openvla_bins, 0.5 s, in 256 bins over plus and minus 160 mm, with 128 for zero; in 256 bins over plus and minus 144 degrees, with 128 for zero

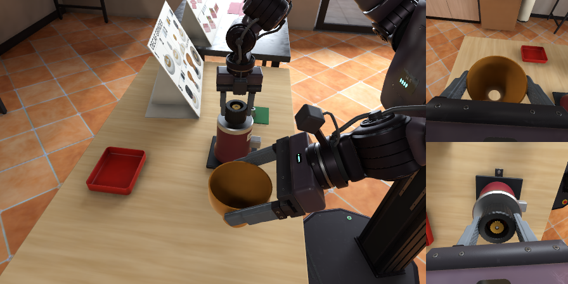R 62 -85 811, -2 75 67, 100 1 2, 58. L 39 72 459, -83 32 45, 15 -66 74, 94. Base. Camera 641, 2 -75 -67

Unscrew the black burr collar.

128 128 128 129 85 90 112 128 128 128 128 128 128 205 128 128 128
